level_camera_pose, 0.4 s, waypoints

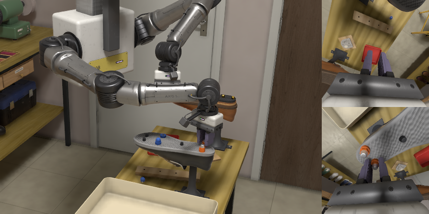R 175 783 1460, 0 100 -1, -76 1 65, 19. L 46 734 1683, 0 96 -27, -100 0 -1, 18. Base. Camera 1004, 1 42 91, 100 -3 0
R544696615500600499424501565019 L511683671500596473400500499018 B500500500

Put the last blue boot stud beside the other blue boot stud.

R544695615500600499424501565031
